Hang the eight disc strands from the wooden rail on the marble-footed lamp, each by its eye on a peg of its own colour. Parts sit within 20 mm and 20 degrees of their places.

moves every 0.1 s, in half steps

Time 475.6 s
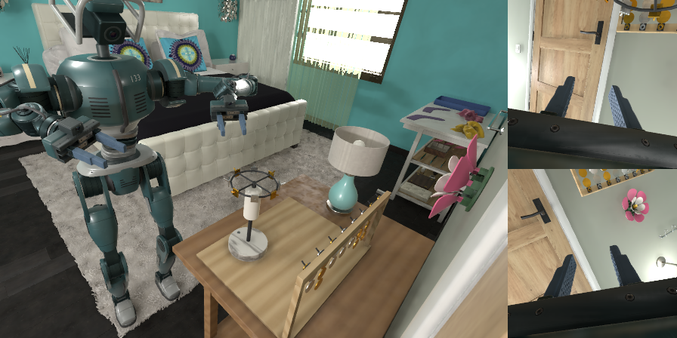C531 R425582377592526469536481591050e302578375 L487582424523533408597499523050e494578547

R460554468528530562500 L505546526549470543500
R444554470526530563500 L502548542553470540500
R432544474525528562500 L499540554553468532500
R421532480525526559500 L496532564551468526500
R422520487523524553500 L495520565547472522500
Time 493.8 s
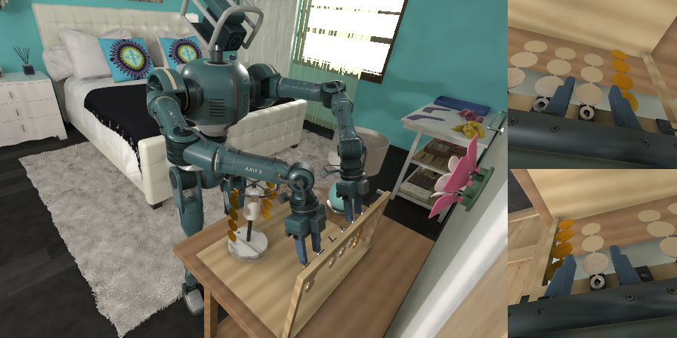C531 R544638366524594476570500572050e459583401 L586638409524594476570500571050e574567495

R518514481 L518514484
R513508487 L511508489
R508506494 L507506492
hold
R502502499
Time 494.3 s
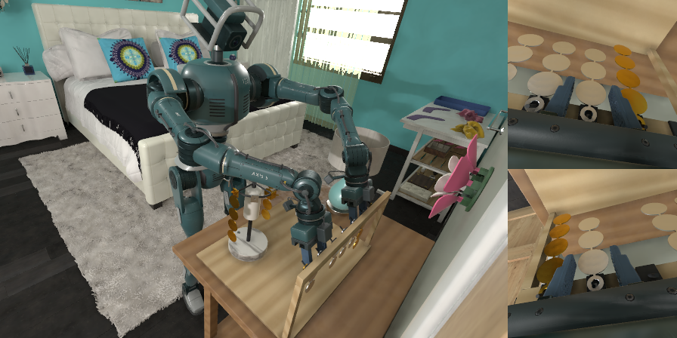C531 R547640363524594476570500572050e465584404 L589641406524594476570500571050e572570493

R500500497500500500487 L500500500500500500487
hold
hold
hold
R498498501
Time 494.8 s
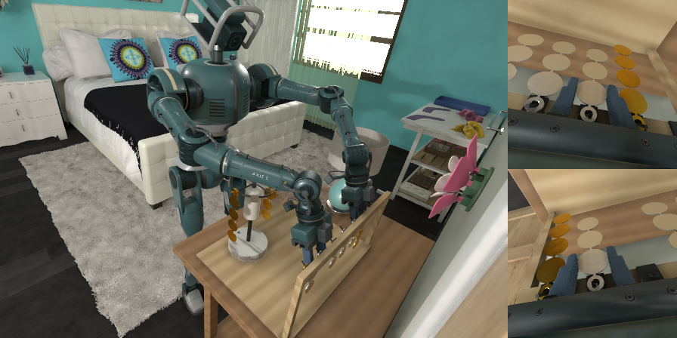C531 R548640362524594476570500572041e465584404 L589641406524594476570500571041e572570493

R497496502500500500494 L498496501500500500494
R495494504 L495492504e501488502
R490490510 L490488510e505480506
R485486517 L484486515
R479484519 L481484517
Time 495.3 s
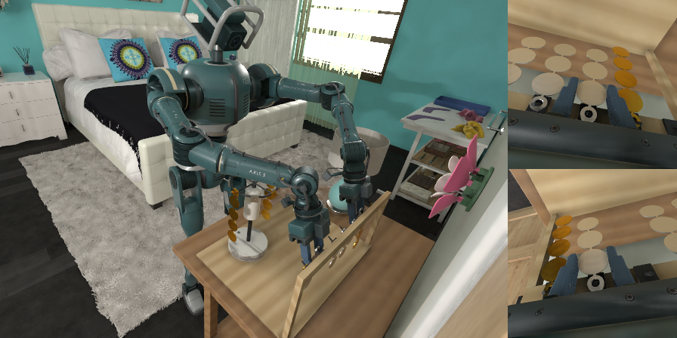C531 R545638364525594476570500572041e461583402 L587638408524594476570500571041e573567494

R479486519 L481486517
R489492511 L489492511
L495496504
R500500500
L500500500
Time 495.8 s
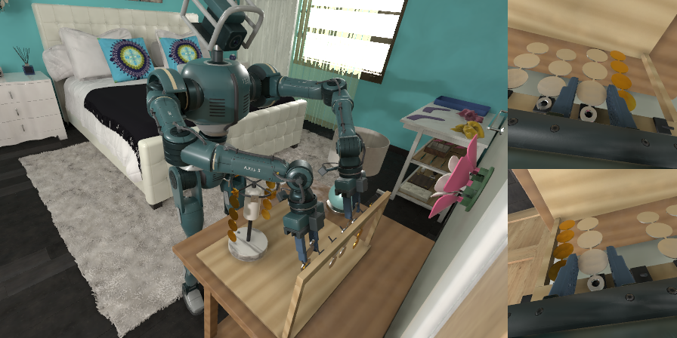C531 R543636367525594476570500572041e457582400 L584636411524594476570500571041e575564497

R497498500 L498500501500502500500
R483494501500498500500e484488489 L491494502500510500500
R467492503 L482488503500520500500
R449490506500494500500 L476484506500532500500
R436488509501490502500 L471484505499544498500
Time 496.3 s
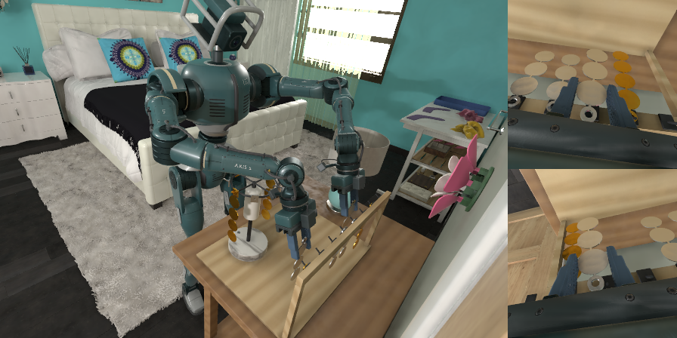C531 R536635368525594476568500573041e449580396 L581634412520594473580500560041e576563499

R425486510501486502500 L465486507500554500500e514492525
R418486515501484502500 L462488509500558500500e514494525
R409486520504482502500 L459488509500558500500e513498523
R404488526504480502500 L456488509500560500500
R402488530501478502500 L452488509500560500500
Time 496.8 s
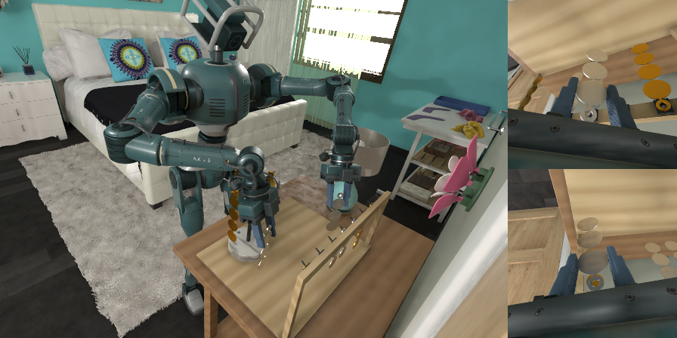C531 R513631373527594482556500583041e423579393 L570631414504594466599500510041e580562505

R403488535502476503500 L450490511500560500500
R404490539502474503500 L450490511500560500500
R409490545502474503500 L450492511500560500500
R416490552502474503500 L450492511500560500500e499508496
R423492557502472503500 L452492509500560500500e497506492
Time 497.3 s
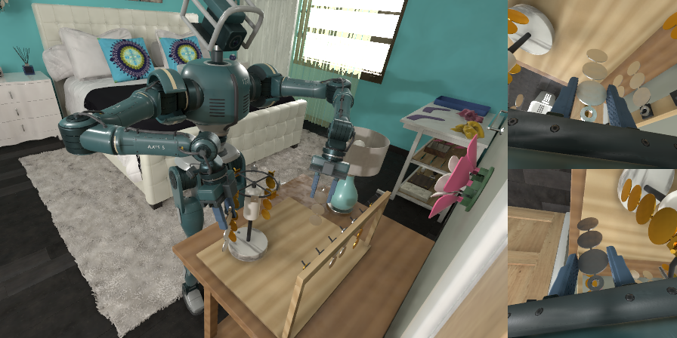C531 R487628385529595489535500594041e397578398 L556628418484594470589500455041e581566507

R435494563501472502500 L451492508498560501500e495510486
R447494569501474502500 L452494509500560500500e492510483
R461494573502476503500 L455494510500560500500e490508480
R472492572501478504500 L458494507500560500500
R487494571500482503500 L461496505499560498500
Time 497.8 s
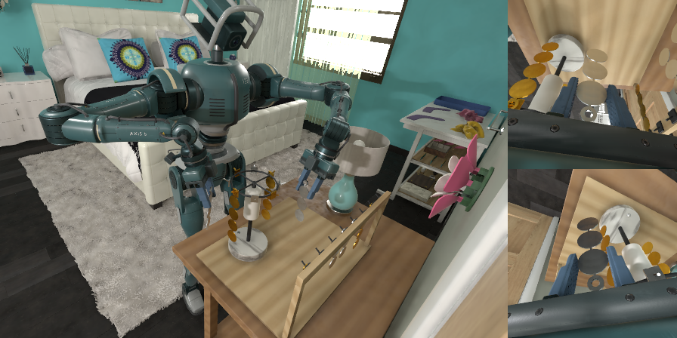C531 R474626404528596496512500599041e384576404 L543626420470594483550501414041e579568502

R497496568501484502500 L466498506499560498500
R504496560501486502500 L471498505498552501500
R509498551501488502500 L475498504498544501500
R512498536501492502500 L481498502500534500500e485500481
R510498523e518494491 L487498500500524500500e487494483
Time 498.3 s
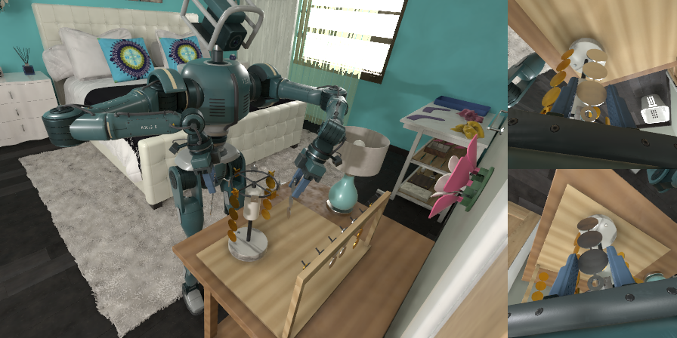C531 R476625419527596500500500600041e388576402 L536626421465594498506500400041e575571495

R506498511502498499500 L494498499500512500500
R502500503
hold
hold
R512510499 L486508501
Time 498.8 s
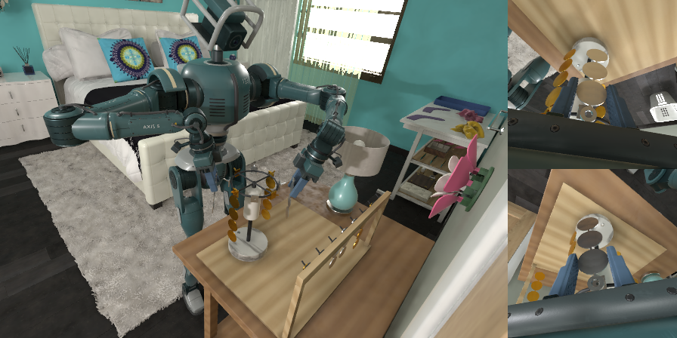C531 R477625420528596501499499600041e388576402 L535626421465594500501500400041e574570494

R524518499 L471514502
R527518499 L470516500
R524514499 L474514500
R521512501 L478512502
R517510502 L483510501
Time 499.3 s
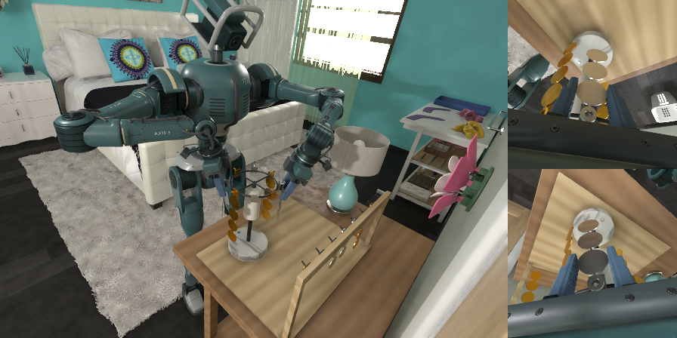C531 R483629420528596501499500600041e396578398 L528629422465594500501500400041e573572493

R510508500 L490506500
hold
hold
hold
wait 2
L502500496
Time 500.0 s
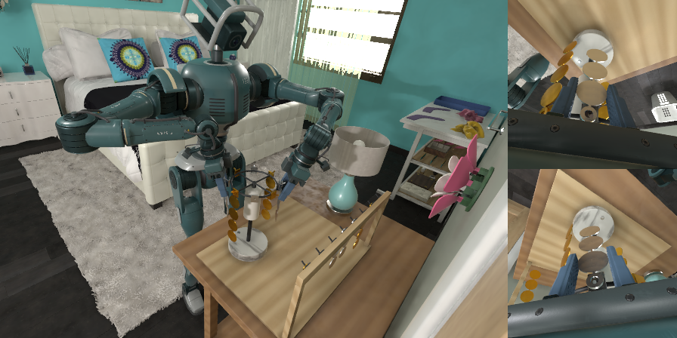C531 R484629420528596501499500600041e397578398 L527630422465594499501500400041e572572493

hold
hold
hold
R498502501500500503500
R498498501499500506500
R501498502500500510500
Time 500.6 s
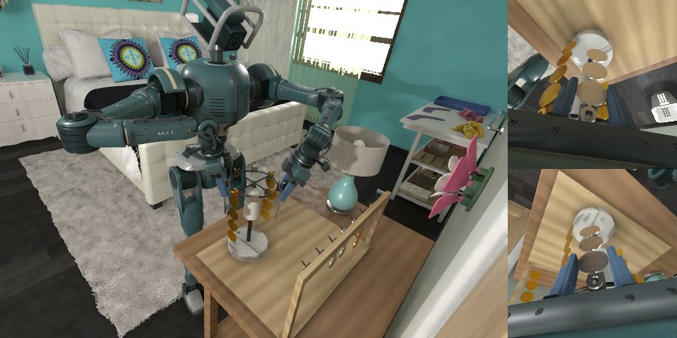C531 R484629420526596500499500600041e398578397 L527630421465594500501500400041e572572492

R501500502500500513500
R503502500499500511500
R506504501499500508500
R503502500499500506500
hold
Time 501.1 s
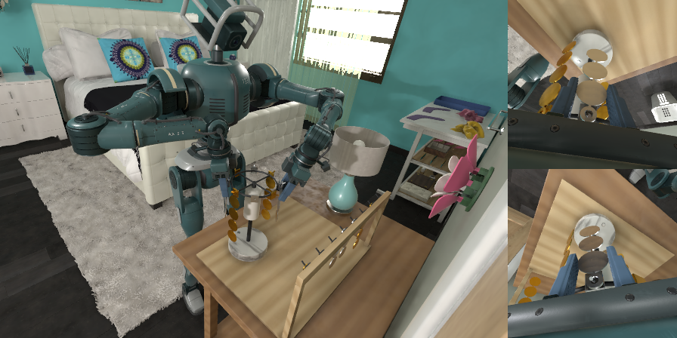C531 R485629420517598500499500600041e405577395 L527630421465594500501500400041e572572492

hold
R500500500500500500510 L500500500500500500510
R500500500500500500509 L500500500500500500509
hold
hold
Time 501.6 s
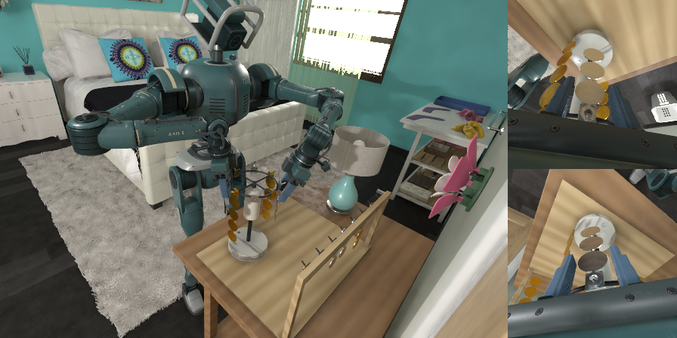C531 R485629420517599500499500600050e405577395 L527630421465594500501500400050e572572492

hold
R497498500 L506498501
R492496499 L510496500
R483490501 L516490501
R474486500 L523486500
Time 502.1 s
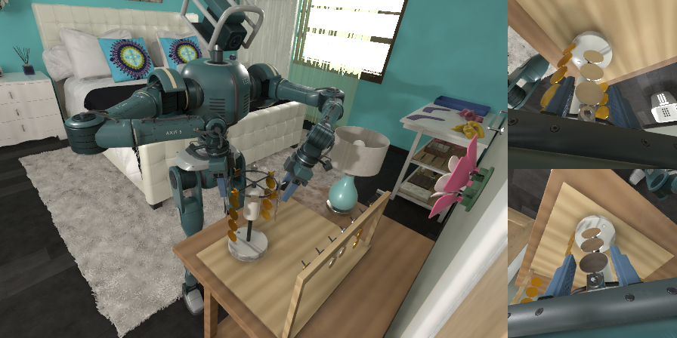C531 R483628420517599500499500600050e403577396 L529629421465594500501500400050e573572493

R469482499 L531482501
R466480496 L537480502500498500500
R471480479 L542480503500490500500
R478482459502504499500 L545484503500482500500e516486523
R490486442500508497500 L547490502500468500500e518484527
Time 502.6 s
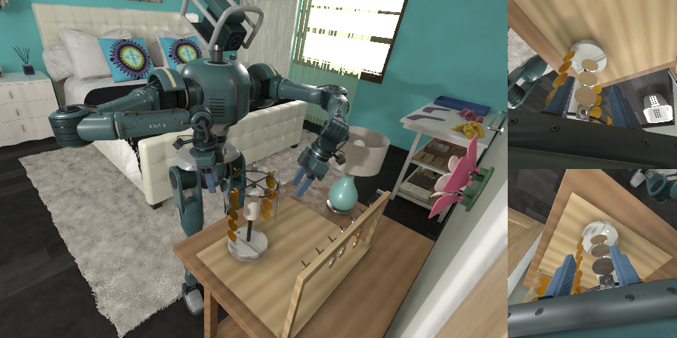C531 R475623416518598500500500600050e392575400 L539624422465594497509500400050e576570497

R501490429500508497500 L550494502502456499500
R514492421499512496500 L554496504502446499500
R525494415499516496500e509496493 L555500503500442500500
R540496418498518494500e527496486 L554504504500442500500
R553498421498520491500e542500483 L556504504500440500500
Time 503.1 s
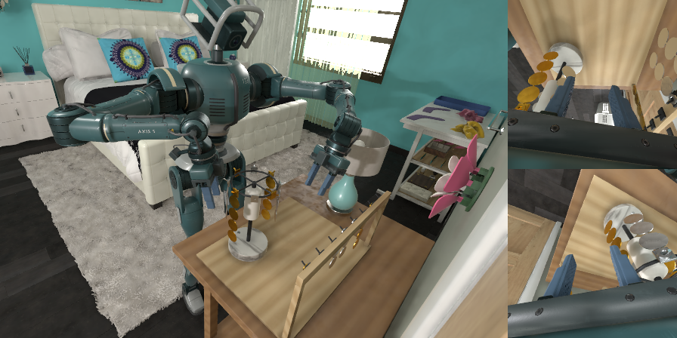C531 R480621394522598497513500599050e393574399 L554623422472594481556500417050e582567507

R567502433498522491500e555500480 L555506506500440500500
R583504444497526492500 L554508504500440500500
R598506460495526491500 L555512503500440500500
R607508475495526491500 L555514503501440502500
R614510488495526491500 L554512504501440502500e504488515
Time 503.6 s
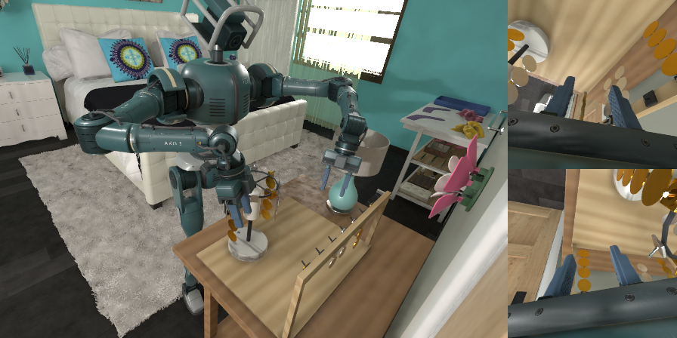C531 R503622380528595490535500594050e413575393 L569626423486594469592500460050e585566515

R621512500495528491500 L552514502500440500500e501484512
R623514509495526491500 L550516502500440500500
R623518516494526492500e615502512 L548516503500440500500
R620520524494524492500e610504521 L545516503500440500500
R615520528494522492500e612508530 L541516501500440500500
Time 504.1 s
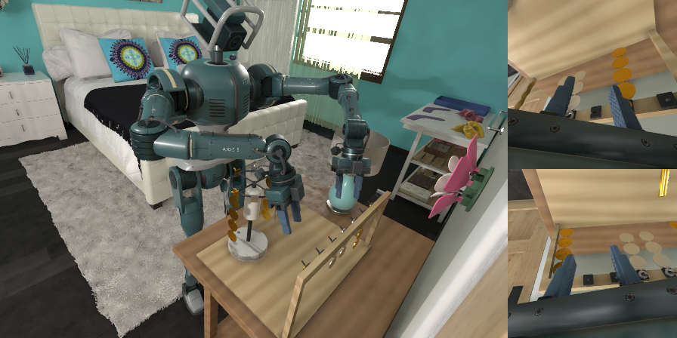C531 R535626382531593478557500582050e444577395 L583630424506594466599500517050e585563516

R605524528495518494500e599512537 L537516499500440500500
R595524528495516494500e590512542 L534516499501442502500
R580528529495514494500e577512541 L530516497501448502500
R564532527496512495500 L526518498500456500500
R545524516498508497500 L521514494500466500500
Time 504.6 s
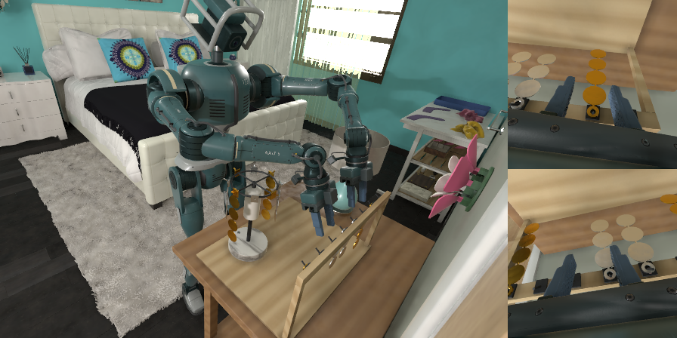C531 R559633388531590470568500573050e467580405 L592635423521594473578501563050e583563511

R529518511 L515512493500476500500
R512510503 L508508497502488499500
hold
L498500501500500500500
hold
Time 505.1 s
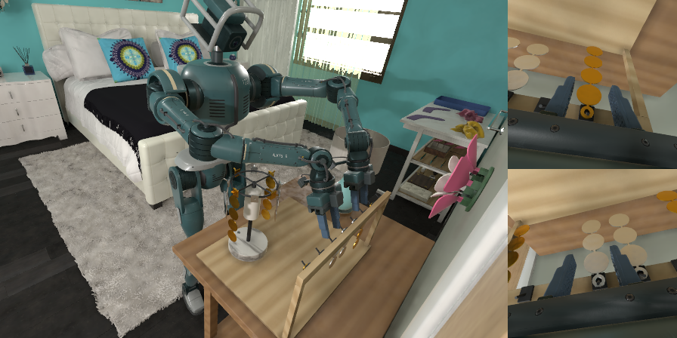C531 R563636389531590469569500572050e471582408 L594636422524594476570500571050e582564508

R502500499 L503500498
R513508490 L514510489
R522516483 L523520480
R524518482500502500500 L524522479
R519514483 L519516483
